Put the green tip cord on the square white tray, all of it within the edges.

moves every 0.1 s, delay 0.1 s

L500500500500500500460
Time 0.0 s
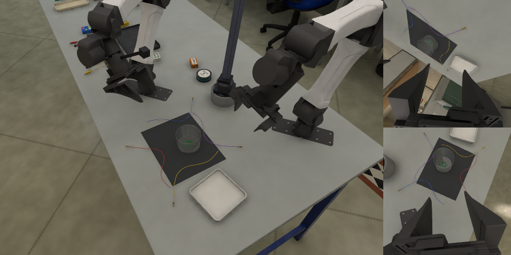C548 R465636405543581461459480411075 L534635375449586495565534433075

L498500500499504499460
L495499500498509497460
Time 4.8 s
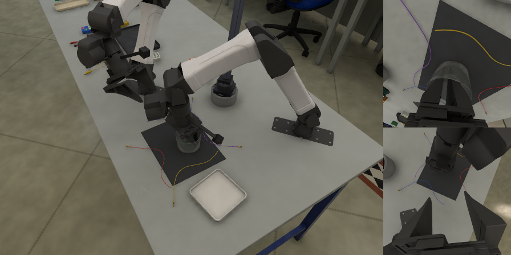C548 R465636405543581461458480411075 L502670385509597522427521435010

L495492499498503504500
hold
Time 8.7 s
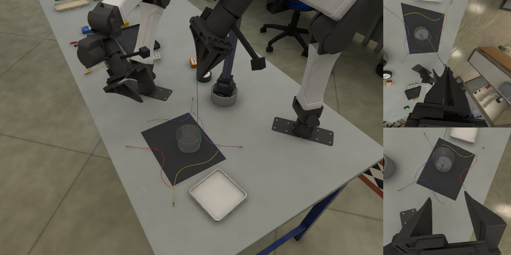C548 R465636405543581461459480411075 L505597368447584490430450449003

L518499451492490500500
L517501452491491503500
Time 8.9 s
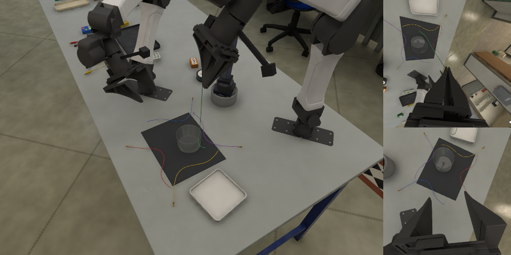C548 R465636405543581461459480411075 L508597358448583482434447447003

L516503455489492505500
L515507460487493506500
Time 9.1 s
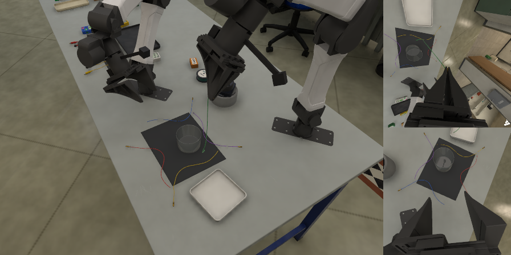C548 R465636405543581461459480411075 L510598352446581475437442447003

L513509465486494506500
L512512471488496505500
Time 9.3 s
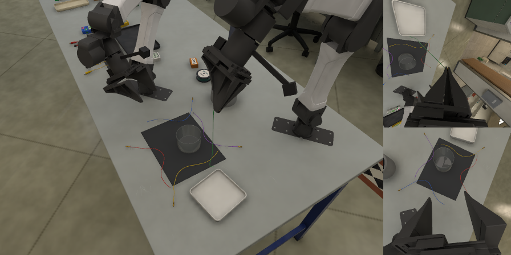C548 R465636405543581461459480411075 L513601343444574464443434451003

L510513476489498505500
L507510483492499503500
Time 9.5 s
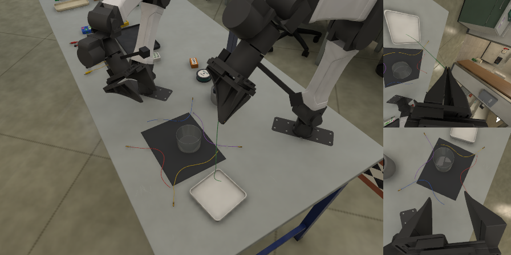C548 R465636405543581461459480411075 L515604339442570459446429455003

L505507489494499502500
hold
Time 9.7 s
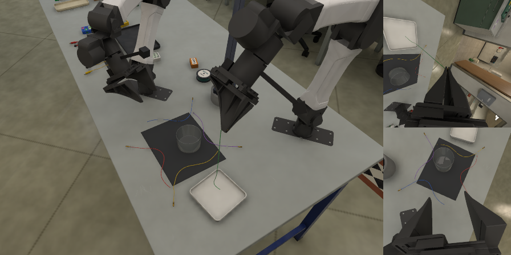C548 R465636405543581461458480411075 L515604338441569457447427457003

hold
L502499499
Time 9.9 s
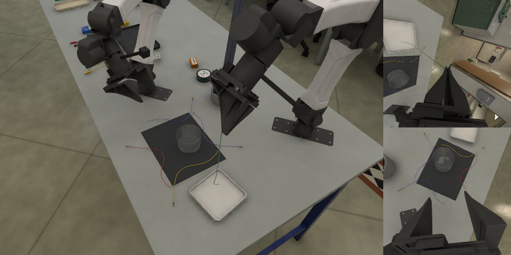C548 R465636405543581461459480411075 L515605337441568456447427457003

hold
hold
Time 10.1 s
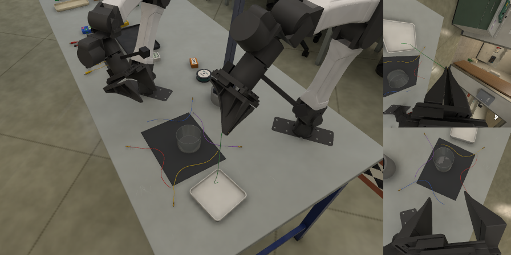C548 R465636405543581461459480411075 L515605337441568456447427457003

hold
hold
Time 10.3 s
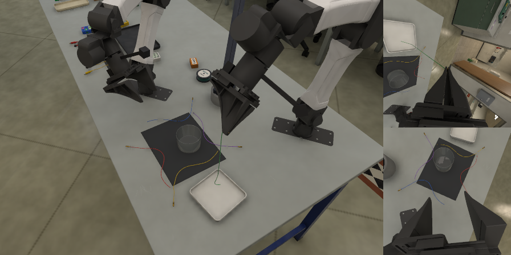C548 R465636405543581461459480411075 L515605337441568456447427457003

hold
hold
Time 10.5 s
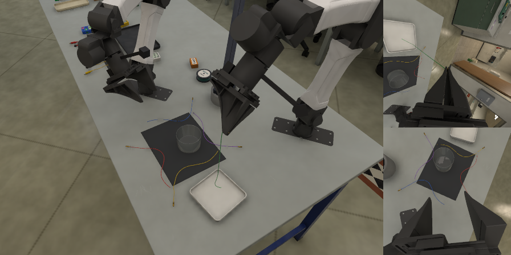C548 R465636405543581461459480411075 L515605337441568456447427457003

hold
hold
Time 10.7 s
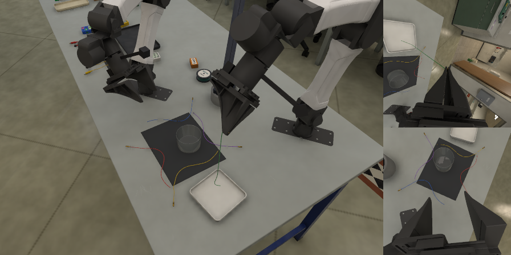C548 R465636405543581461459480411075 L515605337441568456447427457003

L501505499
L502514499
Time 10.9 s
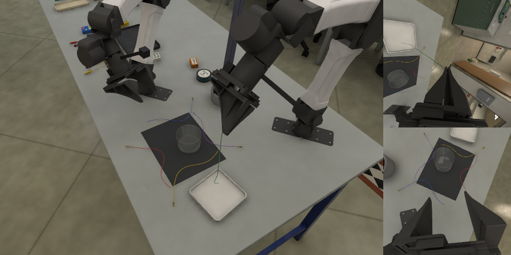C548 R465636405543581461459480411075 L515606337441568456447427457003

L503528498
L502538499
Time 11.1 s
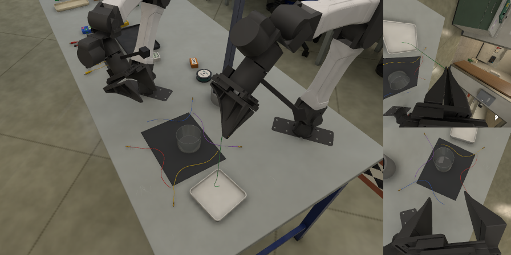C548 R465636405543581461458480411075 L516613337441568456447427457003

L502545499
L503546500
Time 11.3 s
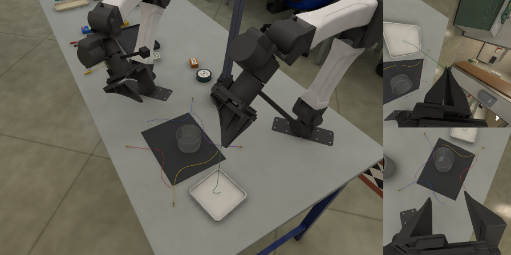C548 R465636405543581461459480411075 L516620337442568456447427457003

L502547499
L501549499499500500500
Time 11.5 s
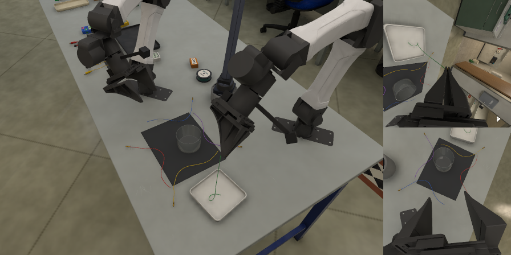C548 R465636405543581461459480411075 L516630337442568456447427457003

L501550499
L501551499
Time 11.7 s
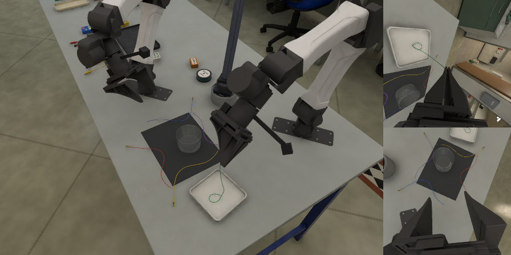C548 R465636405543581461459480411075 L516639337441568456447426457003

L501552501
L502551500
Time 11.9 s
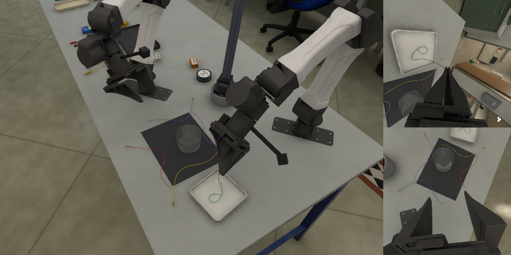C548 R465636405543581461458480411075 L516649338441568456447426458003

L503547500
L502541500
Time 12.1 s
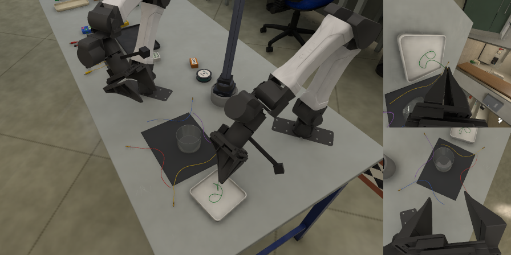C548 R465636405543581461459480411075 L516659338441568456447427457003

L502532499
L501525500
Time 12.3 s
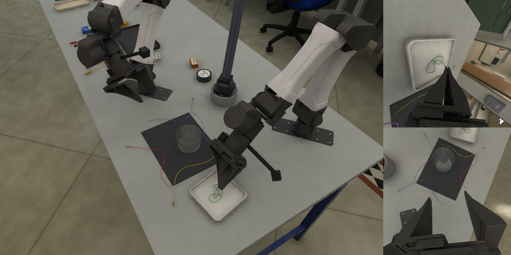C548 R465636405543581461458480411075 L516666338441568456447427457003

L502519499
L501516500
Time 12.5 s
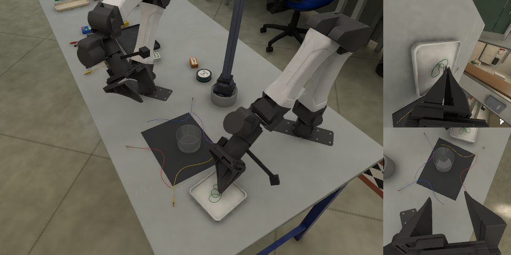C548 R465636405543581461459480411075 L517669338441568456447426458003

L501511500
hold
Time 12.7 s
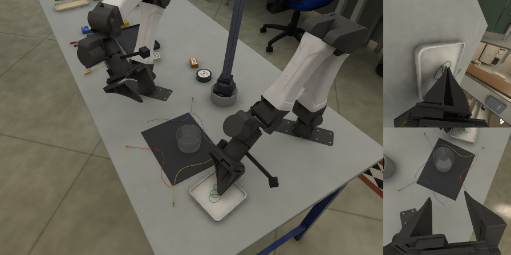C548 R465636405543581461459480411075 L516671338441568456447427458003

hold
hold
L501501499500500500510
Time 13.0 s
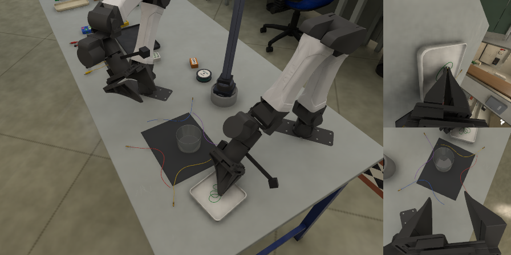C548 R465636405543581461459480411075 L517671338442568456447427457003

L501501499500500500507
hold
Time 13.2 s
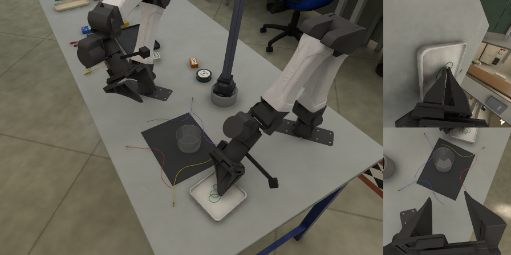C548 R465636405543581461459480411075 L517671337441568456447426457011

hold
hold
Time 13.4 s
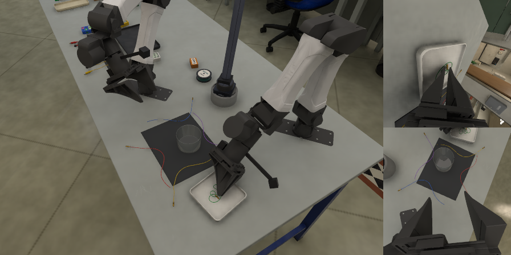C548 R465636405543581461459480411075 L517671337441568455447426457009

hold
L503490501500500499540
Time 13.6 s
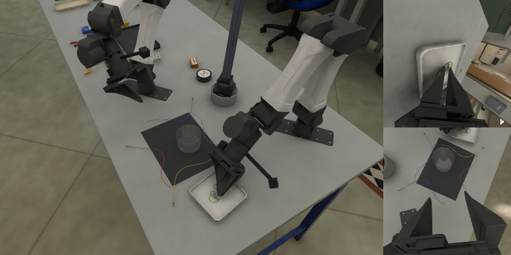C548 R465636405543581461459480411075 L517671337441568455447426457009

L506476503500500499540
L509462505500500500540
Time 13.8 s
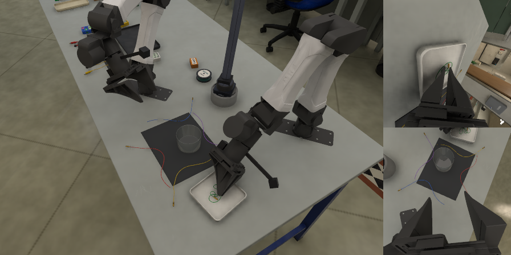C548 R465636405543581461459480411075 L517667338442568456447427458041

L513456507500500500534
L516453511
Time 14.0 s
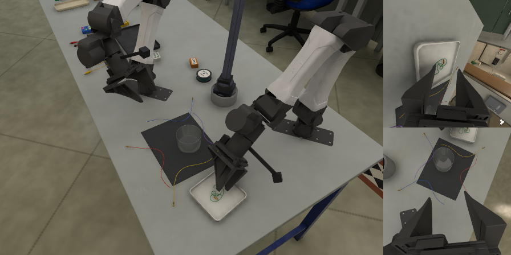C548 R465636405543581461459480411075 L520659339442568456447427457072

L517453515
L517460515
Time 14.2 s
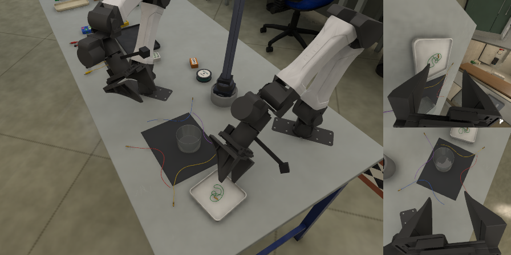C548 R465636405543581461459480411075 L523650342441568456447426458075

L515468512
L510482508
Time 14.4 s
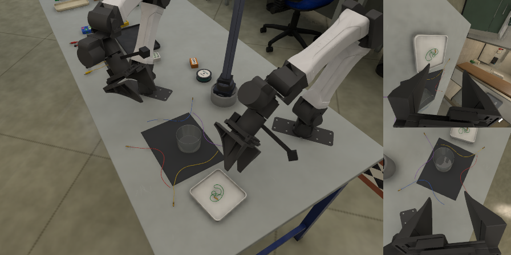C548 R465636405543581461459480411075 L525644344441568456447426458075

L505491503
hold
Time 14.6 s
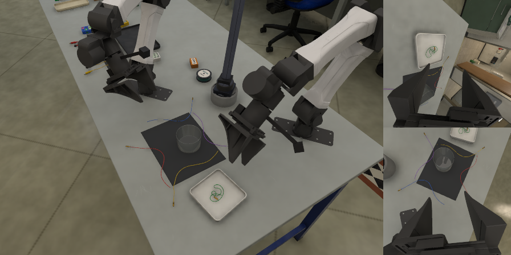C548 R465636405543581461459480411075 L527642345442568456447427458075

L500497500
hold
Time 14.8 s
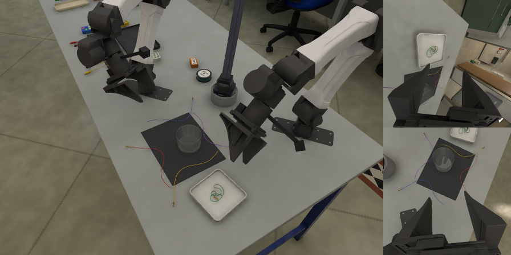C548 R465636405543581461458480411075 L527642345442568456446427458075

hold
hold
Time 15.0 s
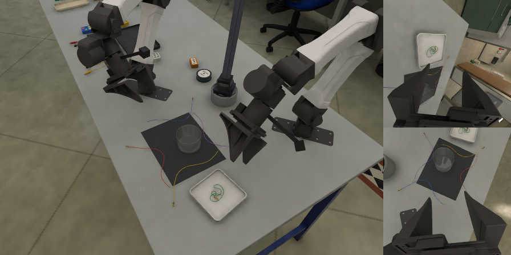C548 R465636405543581461459480411075 L527642345442568456446427458075

hold
hold
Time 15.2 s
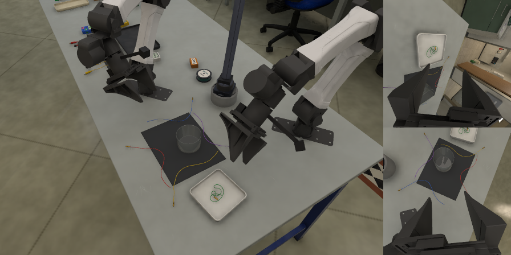C548 R465636405543581461459480411075 L527642345442568456446427458075

hold
hold
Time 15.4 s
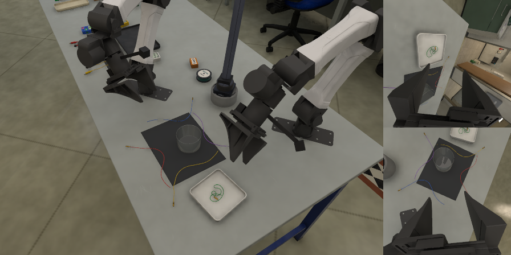C548 R465636405543581461459480411075 L527642345442568456446427458075

done
